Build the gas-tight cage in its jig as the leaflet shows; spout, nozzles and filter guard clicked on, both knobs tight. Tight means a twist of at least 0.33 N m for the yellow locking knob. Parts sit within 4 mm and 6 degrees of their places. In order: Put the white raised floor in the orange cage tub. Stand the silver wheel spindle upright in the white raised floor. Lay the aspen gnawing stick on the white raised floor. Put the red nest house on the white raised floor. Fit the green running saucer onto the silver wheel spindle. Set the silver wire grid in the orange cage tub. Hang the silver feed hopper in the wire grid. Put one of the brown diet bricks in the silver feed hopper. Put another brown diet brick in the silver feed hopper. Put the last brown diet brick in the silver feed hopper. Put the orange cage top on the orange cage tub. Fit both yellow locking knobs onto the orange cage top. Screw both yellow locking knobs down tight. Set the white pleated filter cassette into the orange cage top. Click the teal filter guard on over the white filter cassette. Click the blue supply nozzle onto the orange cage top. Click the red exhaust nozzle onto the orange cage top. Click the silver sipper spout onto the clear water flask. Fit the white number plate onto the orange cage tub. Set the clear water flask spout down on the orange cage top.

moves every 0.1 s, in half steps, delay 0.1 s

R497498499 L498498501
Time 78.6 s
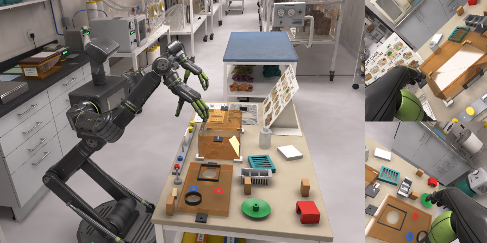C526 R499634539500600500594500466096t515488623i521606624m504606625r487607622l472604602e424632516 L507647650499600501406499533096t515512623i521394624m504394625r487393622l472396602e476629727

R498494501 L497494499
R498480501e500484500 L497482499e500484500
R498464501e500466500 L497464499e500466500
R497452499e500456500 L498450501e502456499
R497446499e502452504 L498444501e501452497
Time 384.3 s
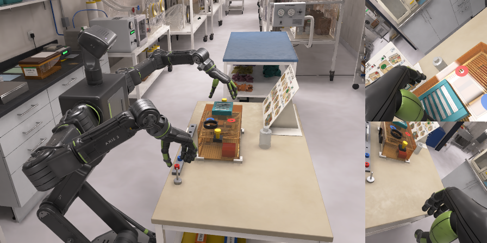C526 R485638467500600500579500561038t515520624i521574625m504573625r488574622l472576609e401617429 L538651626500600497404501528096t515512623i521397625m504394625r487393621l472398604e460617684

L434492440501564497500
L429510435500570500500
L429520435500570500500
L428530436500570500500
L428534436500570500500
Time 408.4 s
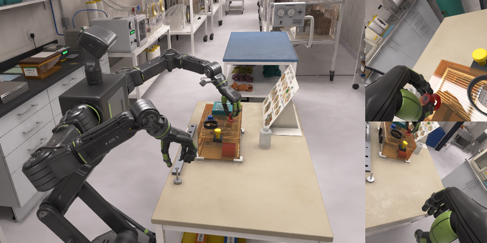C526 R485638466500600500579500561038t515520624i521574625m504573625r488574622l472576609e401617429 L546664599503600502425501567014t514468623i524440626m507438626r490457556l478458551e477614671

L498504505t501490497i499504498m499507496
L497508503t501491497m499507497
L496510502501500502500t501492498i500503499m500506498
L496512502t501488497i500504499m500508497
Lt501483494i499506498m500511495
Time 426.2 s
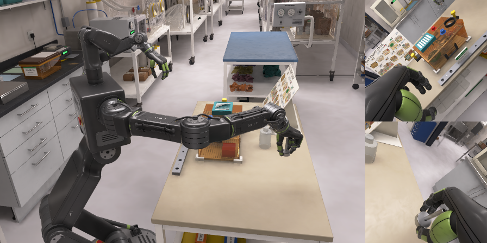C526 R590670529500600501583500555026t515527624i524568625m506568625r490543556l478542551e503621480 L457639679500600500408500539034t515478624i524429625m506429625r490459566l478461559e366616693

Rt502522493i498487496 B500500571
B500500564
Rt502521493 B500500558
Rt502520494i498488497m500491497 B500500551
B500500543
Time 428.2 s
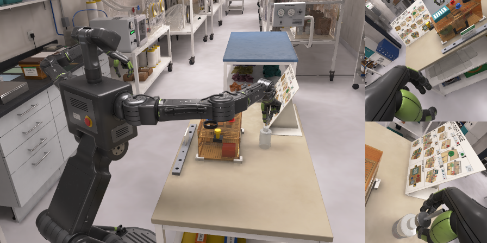C526 R590673601498600502557500582026t515527624i524568625m506568624r490543556l478542551e527622524 L410639691500600500400500502034t515478624i524429625m506429625r490459566l478461559e320616672

R497522499i498489497
Rt501518495
hold
hold
hold
R497506499503502501500
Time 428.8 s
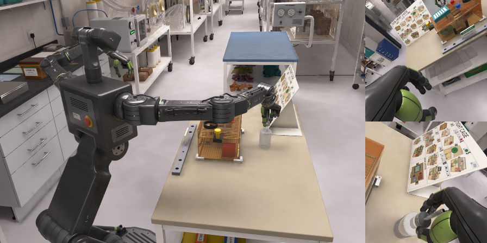C526 R589677601498600502557500582026t515527624i524568625m506568624r490543556l478542551e527624525 L410639691500600500400500502034t515478624i524429625m506429625r490459566l478461559e320616672

R498514501
R498516501501500502500
R498512501
R497512499
R498514496
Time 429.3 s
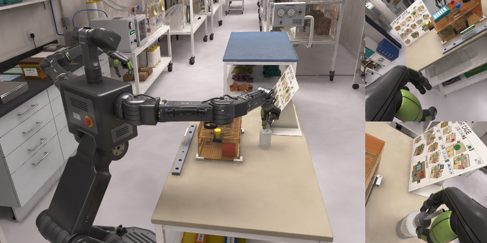C526 R589681602496600503558500582026t515527624i524568625m506568624r490543556l478542551e527625525 L410639691500600499400500502034t515478624i524429625m506429625r490459566l478461559e320616672

R498512496
R498508495
R498504495498500501500
R498504496
Rt501519495i498488497
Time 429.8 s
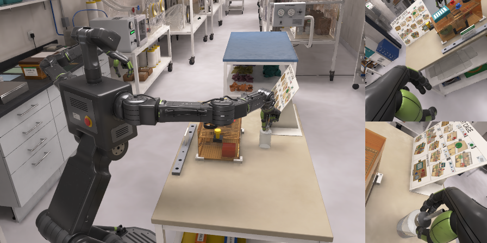C526 R589682601496600502558500582026t515527624i524568625m506567624r490543556l478542551e527626525 L410639691500600500400500502034t515478624i524429625m506429625r490459566l478461559e320616672

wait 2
R498508495
R497512493498500501500
R497514493
R496518491496500502500
R496522491
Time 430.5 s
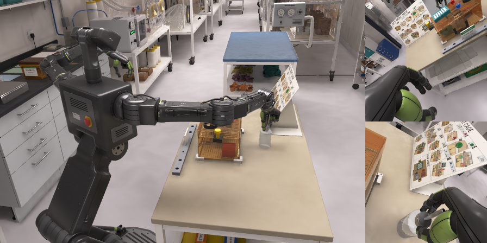C526 R589683601496600503558500582026t515527624i524568625m506567624r490543556l478542551e527627525 L410639691500600499400500502034t515478624i524429625m506429625r490459566l478461559e320616672

R496522491495498502500
R495522489
hold
R497514493
R499506494498500501500
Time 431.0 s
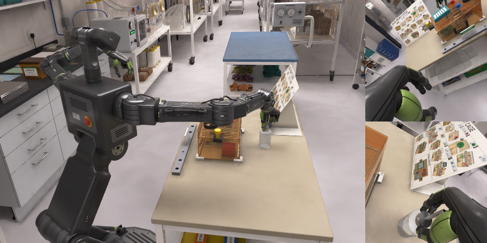C526 R589683601496600502557501582025t515527624i524568625m506568624r490543556l478542551e527627525 L410639692500600499400500502034t515478624i524429625m506429625r490459566l478461559e321616672

R500500496500502500500
R501492497
R499486498502500499500
R499480503
R498484501t501518495i498489497m501493499
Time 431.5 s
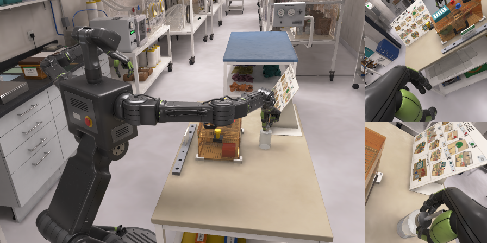C526 R589682601497600502558500582026t515527624i524568625m506568624r490543556l478542551e527626524 L410639691500600499400500502034t515478624i524429625m506429625r490459566l478461559e320616672

hold
Rt500517495i498490497m501494498
Rt501515496
Rt501514496i498491497m500495498
Rt501513497
